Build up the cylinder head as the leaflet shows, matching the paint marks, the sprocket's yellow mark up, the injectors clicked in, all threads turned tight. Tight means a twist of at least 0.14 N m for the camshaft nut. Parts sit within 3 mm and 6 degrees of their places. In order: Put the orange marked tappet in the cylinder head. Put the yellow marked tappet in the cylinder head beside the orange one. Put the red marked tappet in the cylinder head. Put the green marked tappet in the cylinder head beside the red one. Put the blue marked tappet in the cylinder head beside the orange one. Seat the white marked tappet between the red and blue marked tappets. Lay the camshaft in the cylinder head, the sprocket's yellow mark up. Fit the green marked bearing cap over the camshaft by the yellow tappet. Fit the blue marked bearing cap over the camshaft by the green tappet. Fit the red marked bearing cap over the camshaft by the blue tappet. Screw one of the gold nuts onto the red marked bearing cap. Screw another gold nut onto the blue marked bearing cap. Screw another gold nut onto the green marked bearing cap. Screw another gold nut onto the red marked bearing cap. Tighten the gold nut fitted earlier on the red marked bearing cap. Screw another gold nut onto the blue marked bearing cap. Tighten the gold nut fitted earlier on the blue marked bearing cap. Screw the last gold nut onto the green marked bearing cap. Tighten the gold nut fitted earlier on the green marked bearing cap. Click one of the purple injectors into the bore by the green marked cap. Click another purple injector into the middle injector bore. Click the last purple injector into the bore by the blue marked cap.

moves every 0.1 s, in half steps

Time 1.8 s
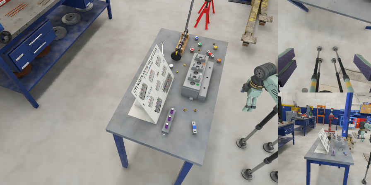C553 R642735411500600500514500599120e682702335

hold
R500494500
R500482500e500482500
R500468500e500466500
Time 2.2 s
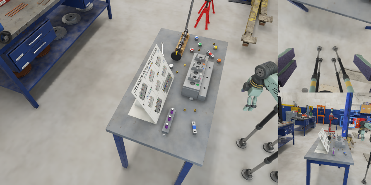C553 R642732411500600500514500599120e682701335

R500462500e500460498
R500470500e500468500
R500486500e500484500
hold
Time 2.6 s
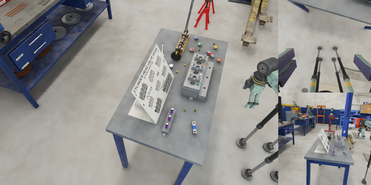C553 R642727411500600500514500599120e682694335

hold
R502500527500494500460
R503500556500488500460
R504500589500482500460
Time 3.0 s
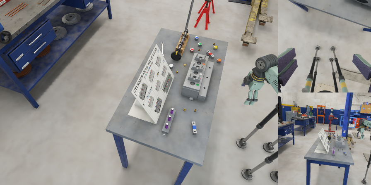C553 R642727416500600500509500600117e679690338

R505498610500478500460e421454564
R506498621500476500460e383488579
R506500623502474500460e376504590
R505500625502474500460e379510603
